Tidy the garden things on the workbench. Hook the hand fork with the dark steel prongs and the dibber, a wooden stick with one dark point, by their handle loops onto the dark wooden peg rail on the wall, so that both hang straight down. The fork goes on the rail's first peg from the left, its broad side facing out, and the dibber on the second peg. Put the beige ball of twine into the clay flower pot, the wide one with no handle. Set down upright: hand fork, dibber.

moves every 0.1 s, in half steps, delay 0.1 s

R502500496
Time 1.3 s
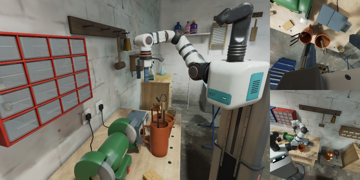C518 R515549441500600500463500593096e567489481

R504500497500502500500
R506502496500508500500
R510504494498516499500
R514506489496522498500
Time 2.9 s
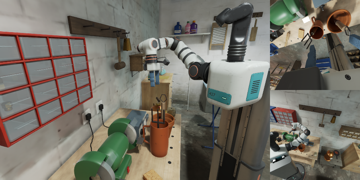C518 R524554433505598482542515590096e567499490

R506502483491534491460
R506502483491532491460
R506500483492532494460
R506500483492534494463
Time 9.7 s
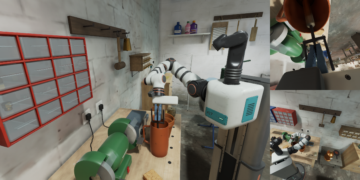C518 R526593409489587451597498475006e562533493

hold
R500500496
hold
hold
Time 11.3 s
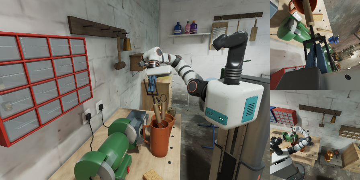C518 R518555421482582446581481445006e573528496

R473426513482532495500
R474436507479530496500
R473448500477528497500
R473456495475528496500
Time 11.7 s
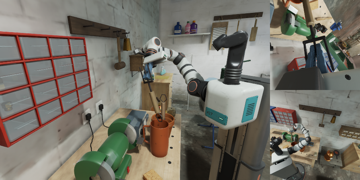C518 R512540424473575439565468431006e576524494

R473460491475526496500
R474464489474524498500
R475468487471524499500
R474470489471524499500
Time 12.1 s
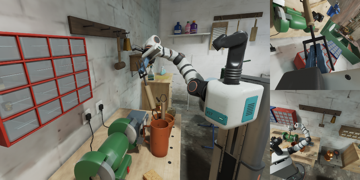C518 R506531422462563432550452428006e576524494

R474472489472522497500
R472472488472522497500
R472474488470522498500
R474474489469520500500
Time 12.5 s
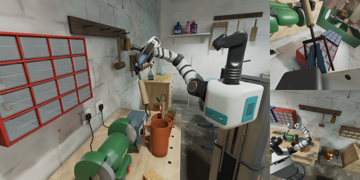C518 R500525420450548428535435432006e576527496

R475474492469520500500
R475476492470520498500
R475476492469518500500
R472476493469516500500
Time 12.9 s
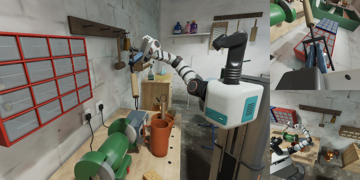C518 R494520419439531427525420445006e574530497

R471476494469516500500
R471478496468516501500
R472478497466516500500
R471478499466514500500
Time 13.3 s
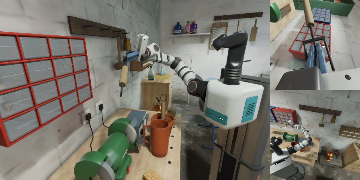C518 R487515418430513430519409464006e572532497

R473478500468512501500
R472478501465512502500
R473480504465512502500
R477484506467510503500
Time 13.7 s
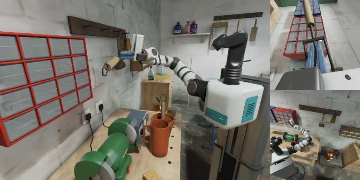C518 R480511419423495436517402487006e570532497

R483486507471510503500
R485490508474510502500e496498495
R487492507476508503500e496496495
R488492510473506504500
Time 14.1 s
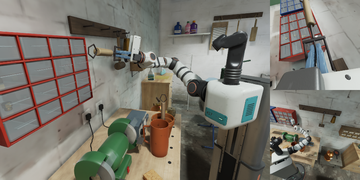C518 R476508421419480445519402508006e568532496

R487492516469508504500
R486496522466510505500
R487500525465510507500
R489502526465508507500
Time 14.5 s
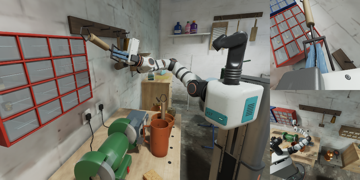C518 R472507426417465457523407530006e565534496

R488502528465506507500
R487502529466504509500
R484504532466504509500
R481508533466502509500
